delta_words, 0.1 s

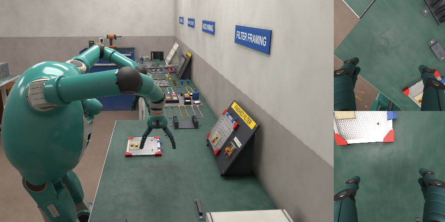R -42 579 1308, 1 100 1, 100 -1 5, 126, tips 0 -75 146, 12 73 147, -12 73 147. L -152 565 1788, -1 100 0, 75 1 -66, 126, tips 0 75 145, 12 -74 146, -12 -74 147. Base. Camera 676, 0 30 95, 100 0 0

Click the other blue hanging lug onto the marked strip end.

R left 1 up 12 near 39t500500500i500501500m500501500 L down 1 tipaway 0t500500500i500500500m500500500 B500500500
